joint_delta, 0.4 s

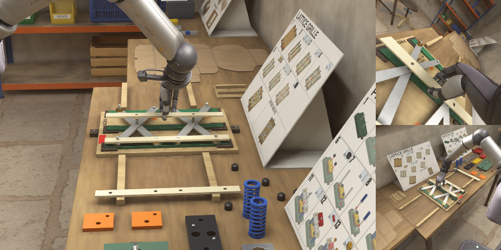R joints 129 21 1 91 32 -48 -113, 486 -163 55, -11 3 -99, 24 97 0, 17, tips 14 24 105, 18 53 106, 4 53 106, -10 53 102. Torso joints 728. Base. Camera 70 -1491 628, 31 86 -40, 94 -33 1

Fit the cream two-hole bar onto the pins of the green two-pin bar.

R485493498494515502477485t501520493i499488496m500494498r500497499 B500500500
